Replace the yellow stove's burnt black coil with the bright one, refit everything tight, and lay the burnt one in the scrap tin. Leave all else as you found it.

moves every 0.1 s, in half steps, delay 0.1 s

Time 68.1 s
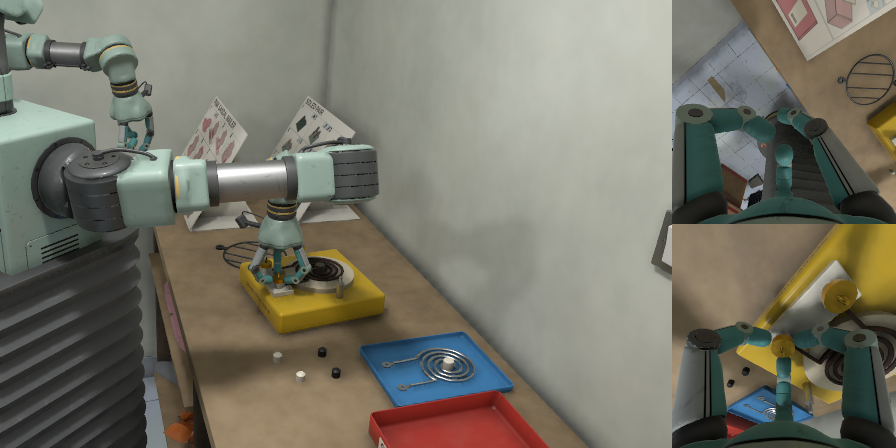C524 R483668558500600500590500543029t500476632i518511632m481511632e511586497 L391628639513597522595482523010t500499647i516491608m483491608e313574620

R499498497500640500500
R498498499500638500500t500500501i502501500m499501500
R498498499500638500500i502501501
R498498499501638498500m499501501
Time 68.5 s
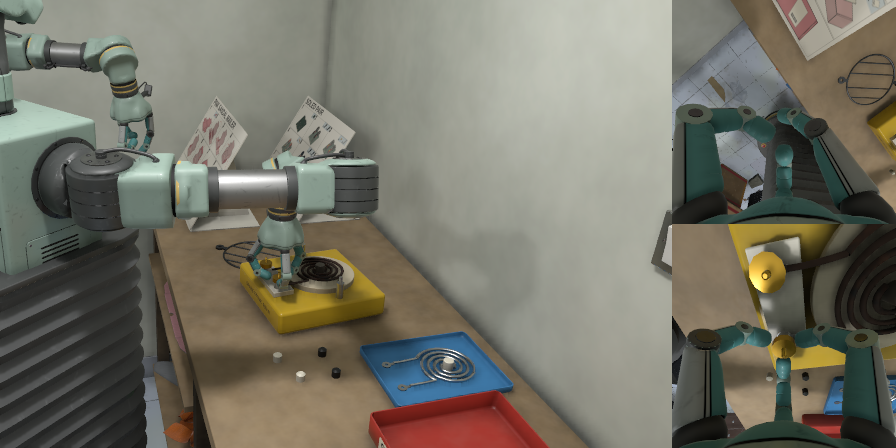C524 R483668558500600500591500458030t500476632i520512632m480511632e512591496 L391629639513597522595482523010t500499647i516491608m483491608e313574620

R499498497501640498500
R499498497500640500500
R498496499500640500500
R498496499500638500500
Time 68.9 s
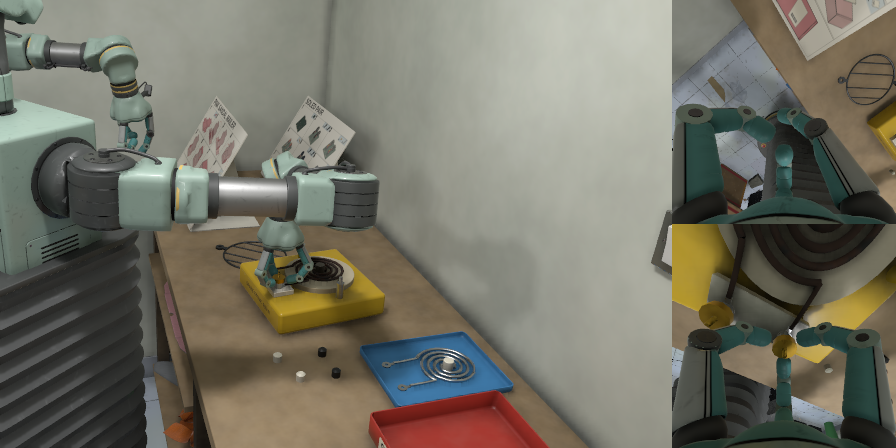C524 R483668557500600500525500403031t500476632i520512632m479512633e512596494 L391628639513597522595482523010t500499647i516491608m483491608e313574620

R498498499500638500500e499520502
R498498499500638500500
R498498499500638500500
R498496499500638500500
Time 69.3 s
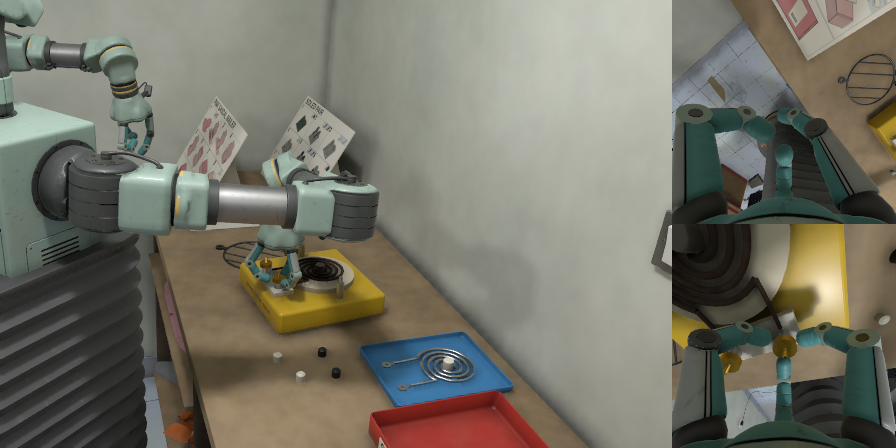C524 R483668558500600500441500419031t500476632i520512632m479512633e512600494 L391629639513597522595482523010t500499647i516491608m483491608e313575620

R499498497500640500500
R499498497500640500500
R498498499500638500500
R497498498500638500500
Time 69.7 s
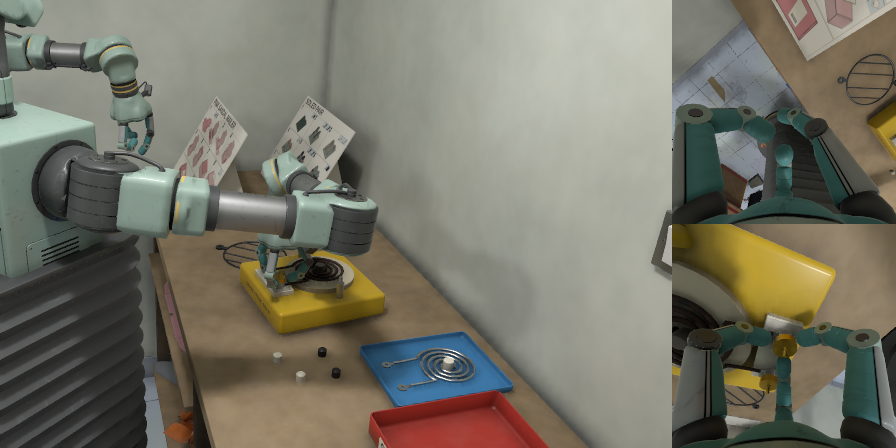C524 R483668558500600500400500494031t500476632i520512632m479512633e512606493 L391628639513597522595482523010t500499647i516491608m483491608e313575620

R497498498500638500500
R498498499500640500500
R498498499500638500500
R498498499500638500500
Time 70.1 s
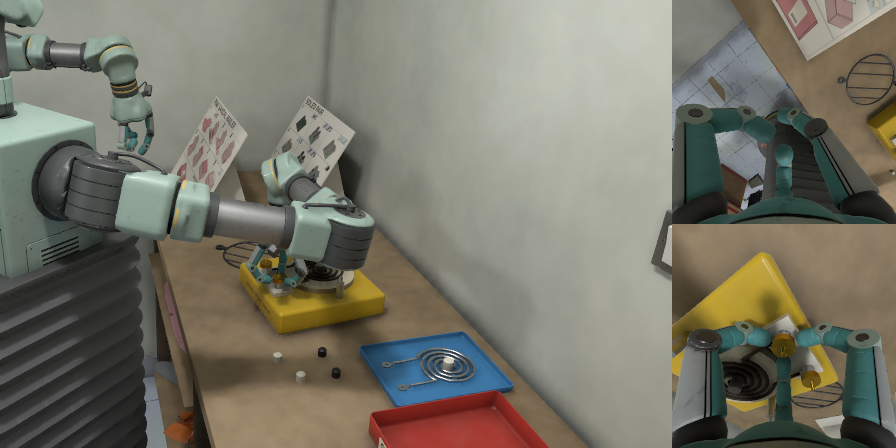C524 R483668558500600500432500574031t500476632i520512632m479512633e511612492 L391628639513597522595482523010t500499647i516491608m483491608e313575620

R498498499500638500500
R498496499500632500500
R498496499500590500500
R498498499500544500500
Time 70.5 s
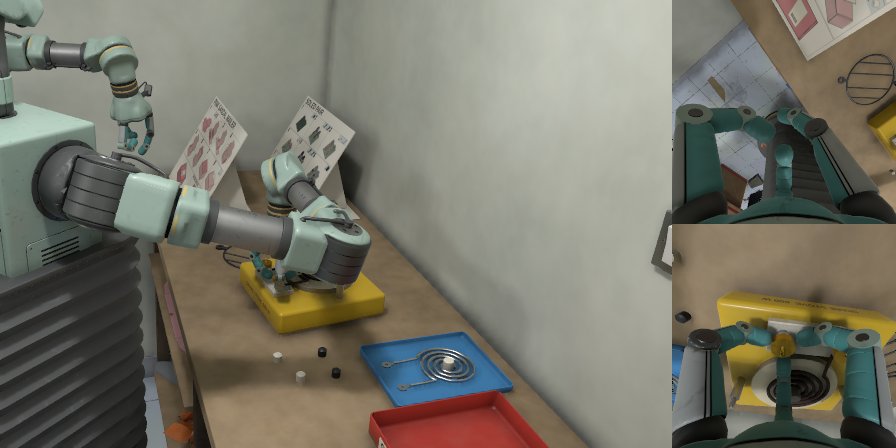C524 R483668558500600500505500600031t500476632i520512632m479512633e509617493 L391629639513597522595482523010t500499647i516491608m483491608e313575620

hold
hold
hold
R499496497500494500500t500505500i496497500m505498500
R499496497500488500500
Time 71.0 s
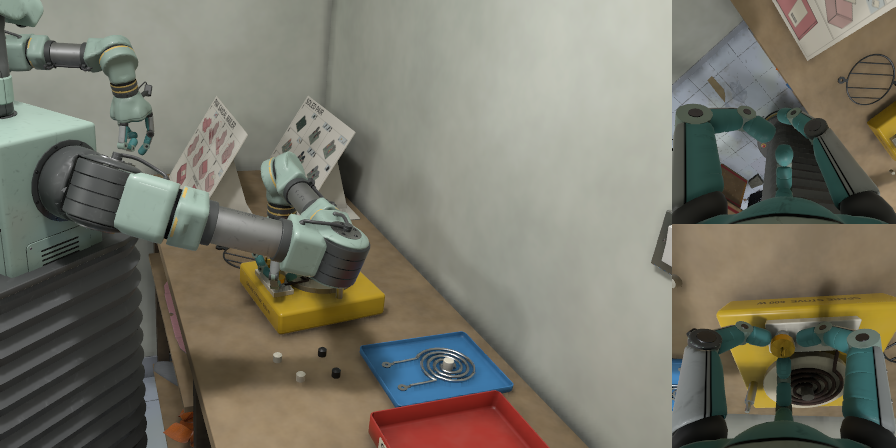C524 R483668558500600500510500599031t500476632i520512632m479512633e509618493 L391628639513597522595482523010t500499647i516491608m483491608e313575620

R499496497500478500500t500505500m505498500
R498498499500462500500t500499500i496498500m505497500
R498498499500426500500t500499500i499500500m501499500
R498498499500392500500t500502498i496497497m504497497
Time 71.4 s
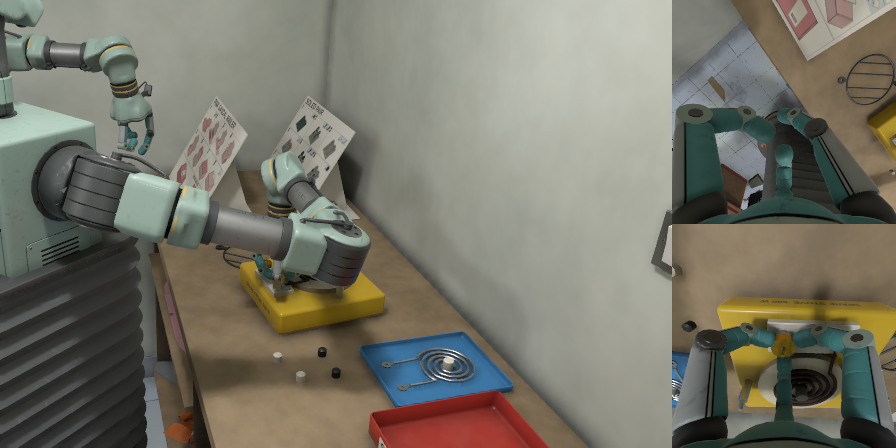C524 R483668558500600500492500600023t500479633i517510633m484509633e509616493 L391628639513597522595482523010t500499647i516491608m483491608e313575620

R499498497500372500500t500507496i492495494m508496494
R499498497500366500500t500509495i490493493m511495492
R499496497500366500500
R498496499500364500500t500507496i491493494m509495494
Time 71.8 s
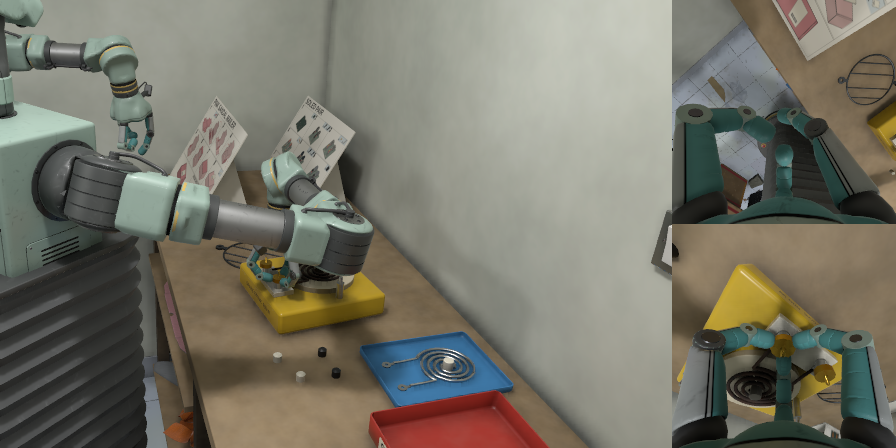C524 R483668558500600500423500564020t500481632i515510632m485509632e511610493 L391629639513597522595482523010t500499647i516491608m483491608e313575620

R500496500500364500500
R500496500500364500500i491492494
R500494500503364499500
R500494500503364499500
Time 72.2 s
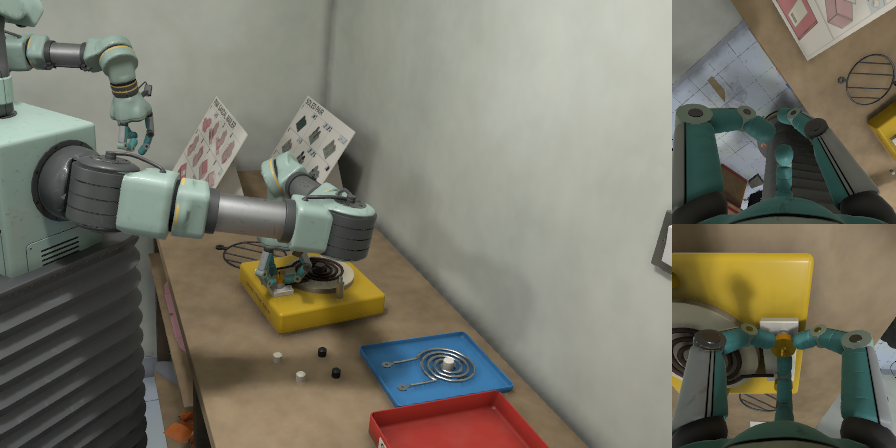C524 R483668557500600499401500483020t500481632i516510632m486509632e512605493 L391628639513597522595482523010t500499647i516491608m483491608e313575620

R500496500500364500500e502468508
R500496500500364500500
R499496502500364500500
R499496502502364501500
